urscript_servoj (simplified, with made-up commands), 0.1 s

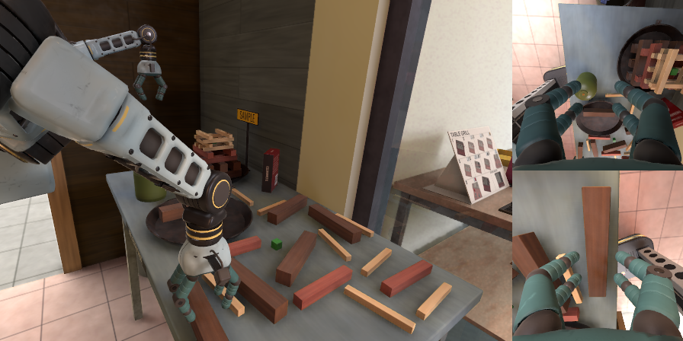R joints 39 127 -76 134 -89 50 31, 220 -458 927, 0 0 -100, -94 35 0, 48, tips 19 -32 131, 19 32 131, -19 32 131, -19 -32 131. L joints 116 32 -96 51 -77 109 6, 572 280 1219, 0 0 -100, 97 -26 0, 45, tips 19 31 131, 19 -30 131, -19 -30 131, -19 30 131. Torso joints 738. Base. Camera -44 -778 1321, 73 60 -32, 64 -76 5
right: servoj([0.6825, 2.2127, -1.3236, 2.3418, -1.5452, 0.8733, 0.5456])
right: rq_move(145)
right: set_thumb([0.019, -0.032, 0.131])
right: set_index([0.019, 0.032, 0.131])
right: set_middle([-0.019, 0.032, 0.131])
right: set_ring([-0.019, -0.032, 0.131])
left: servoj([2.0219, 0.5526, -1.6829, 0.8971, -1.3442, 1.9048, 0.1014])
left: rq_move(153)
left: set_thumb([0.019, 0.031, 0.131])
left: set_index([0.019, -0.030, 0.131])
left: set_middle([-0.019, -0.030, 0.131])
left: set_ring([-0.019, 0.030, 0.131])
set_torso([0.738])
set_base([0.000, 0.000, 0.0000])

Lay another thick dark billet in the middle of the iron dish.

right: servoj([0.6777, 2.2026, -1.3272, 2.3362, -1.5556, 0.8688, 0.5536])
right: rq_move(143)
right: set_ring([-0.019, -0.033, 0.131])
left: set_index([0.019, -0.031, 0.131])
left: set_middle([-0.019, -0.031, 0.131])
left: set_ring([-0.019, 0.031, 0.131])
set_base([0.000, 0.000, 0.0002])
